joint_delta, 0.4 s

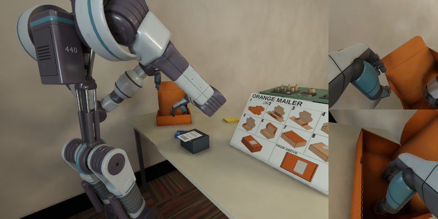R joints 47 23 -49 72 76 -69 -63, 674 -33 22, 1 0 -100, 1 100 0, 75, tips 22 9 153, 30 105 154, 6 104 154. L joints 31 17 -40 126 -26 -104 52, 603 88 296, 38 17 -91, -83 -37 -41, 42, tips 21 -26 153, 30 -88 154, 6 -90 154. Torso joints 571. Base. Camera -433 -581 481, 82 50 -29, 50 -86 -9

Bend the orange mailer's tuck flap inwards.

R495496500484500511481498t499502501i500499500m500501500 L566470522449510479481494t500499500i500500500m500502500 T498 B500500500
